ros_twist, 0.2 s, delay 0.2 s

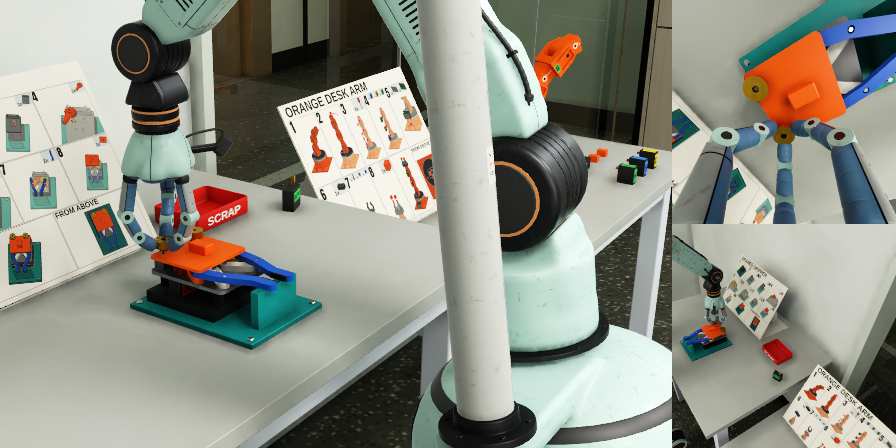R 445 47 942, 0 -1 -100, -52 85 -1, 19, tips 0 -17 146, 15 9 146, -14 9 146. Base. Camera -450 970 1443, 52 -78 -35, -83 -56 1

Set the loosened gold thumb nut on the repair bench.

twist: {linear: {x: -0.001, y: 0.000, z: 0.002}, angular: {x: 0.00, y: 0.00, z: 0.13}}
gripper: {position: 0.004}
thumb: {thumb_x: 0.000, thumb_y: 0.000, thumb_z: 0.000}
index: {index_x: 0.006, index_y: 0.000, index_z: 0.005}
middle: {middle_x: -0.008, middle_y: 0.002, middle_z: 0.005}
cmd_vel: {linear: {x: 0.000, y: 0.000}, angular: {z: 0.00}}
